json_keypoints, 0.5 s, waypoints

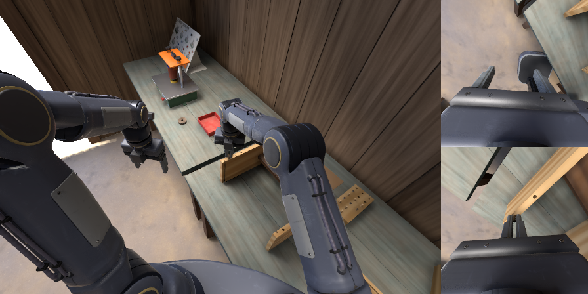R 572 92 186, 0 0 -100, 0 -100 0, 6. L 391 321 280, 0 1 -100, 0 -100 -1, 86. Base. Head 12 49. Camera 49 18 841, 64 13 -76, 21 -98 0
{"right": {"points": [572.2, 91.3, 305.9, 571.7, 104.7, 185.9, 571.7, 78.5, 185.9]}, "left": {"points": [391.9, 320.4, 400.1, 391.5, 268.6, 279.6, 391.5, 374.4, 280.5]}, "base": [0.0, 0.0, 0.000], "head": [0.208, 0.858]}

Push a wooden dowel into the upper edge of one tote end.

{"right": {"points": [572.4, 90.4, 298.8, 572.0, 111.0, 178.8, 572.0, 69.8, 178.8]}, "left": {"points": [392.0, 320.1, 400.0, 391.5, 268.4, 279.5, 391.6, 374.3, 280.5]}}
